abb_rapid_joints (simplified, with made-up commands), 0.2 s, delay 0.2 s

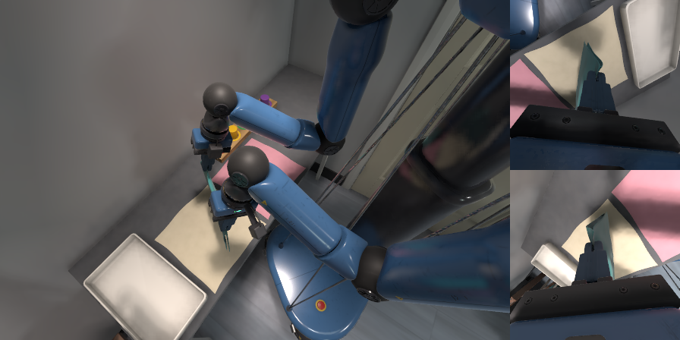R joints 13 -10 136 5 -109 -102, 394 -272 178, 31 1 -95, -95 -1 -31, 2. L joints -51 10 113 -15 -111 -45, 392 -83 178, 30 0 -95, 95 1 30, 2. Torso joints 713. Base. Camera 392 158 748, -18 -53 -83, -94 33 -1
T_ROB_R: MoveAbsJ [13.4,-9.8,135.9,4.7,-108.8,-101.9], v10, fine, tool0;
T_ROB_R: g_MoveTo 2.3;
T_ROB_L: MoveAbsJ [-50.8,10.2,113.1,-14.8,-111.4,-45.4], v10, fine, tool0;
T_ROB_L: g_MoveTo 2.5;
Set_torso [713.1];
Set_base [0.0,0.0,0.0];

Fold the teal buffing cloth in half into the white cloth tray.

T_ROB_R: MoveAbsJ [11.0,-3.2,129.1,7.8,-107.0,-108.6], v200, fine, tool0;
T_ROB_R: g_MoveTo 1.1;
T_ROB_L: MoveAbsJ [-50.0,11.4,111.3,-19.0,-111.4,-37.7], v100, fine, tool0;
T_ROB_L: g_MoveTo 3.8;
Set_base [-0.1,-0.1,0.0];
